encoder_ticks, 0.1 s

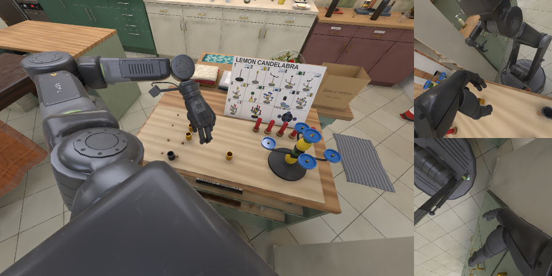R joints -32 12 0 117 1 -108 0, 37 -295 735, -86 -17 -48, 50 -10 -86, 96, tips 15 -12 123, 24 105 124, 6 106 125, -10 40 66, -21 39 60. L joints 64 88 -71 120 122 -74 -78, 267 309 1019, 1 0 -100, 22 97 0, 44, tips 15 -18 125, 24 -76 125, 6 -76 126, -10 -40 66, -22 -39 60. Torso joints 371. Base. Head 44 53. Camera 42 53 1454, 43 42 -80, 69 -72 0
1683,2182,2053,3381,2055,819,2048,96,15,-12,123,24,105,124,6,106,125,-10,40,66,-21,39,60,2777,3050,1242,3416,3436,1208,1163,44,15,-18,125,24,-76,125,6,-76,126,-10,-40,66,-22,-39,60,371,0,0,2048,2548,2653

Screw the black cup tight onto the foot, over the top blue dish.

1683,2182,2053,3381,2055,818,2048,96,15,-12,123,23,106,124,6,106,125,-10,40,66,-22,39,61,2736,3124,1214,3403,3453,1173,988,44,15,-17,125,23,-76,125,6,-77,126,-10,-40,67,-21,-38,59,371,0,0,2048,2547,2653
